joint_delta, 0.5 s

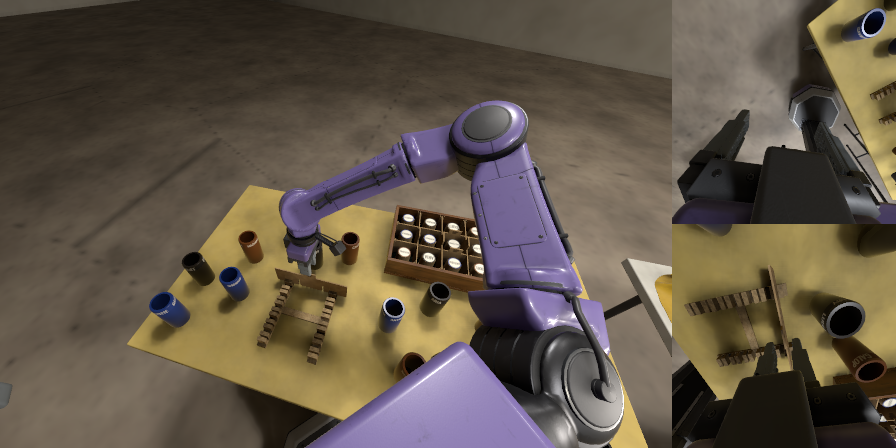R joints 117 34 48 108 -55 -70 36, 469 -148 127, 0 0 -100, 70 -71 0, 24. L joints 170 89 29 123 -29 -133 84, 379 377 302, 0 0 -100, 0 -100 0, 94. Torso joints 768. Base. Head -29 49. Camera 118 -37 702, 58 -32 -75, -48 -87 0

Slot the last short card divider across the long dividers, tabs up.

R439484492478437545500500 L500501500500499500500500 B500500500 E500500
